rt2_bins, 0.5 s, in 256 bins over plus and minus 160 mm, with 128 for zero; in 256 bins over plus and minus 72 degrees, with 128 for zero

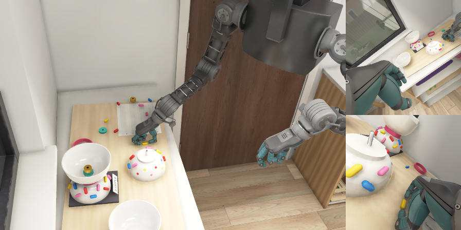R 497 -333 12, 2 -1 -100, 81 -58 2, 20, tips 16 22 106, 17 72 108, 6 43 74, -10 40 66. L 518 242 313, 0 0 -100, -77 64 0, 40, tips 15 -19 125, 23 -74 125, 6 -74 125, -10 -40 66. Base. Camera 1408 492 1183, -62 -46 -63, -62 78 4

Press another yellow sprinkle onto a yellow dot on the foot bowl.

0 128 128 125 128 128 128 214 129 132 128 129 124 128 128 128 128 128 128 128 128 128 128 128 128 128 149 128 128 128 128 128 128 128 128 128 128 128 128 128 128 128
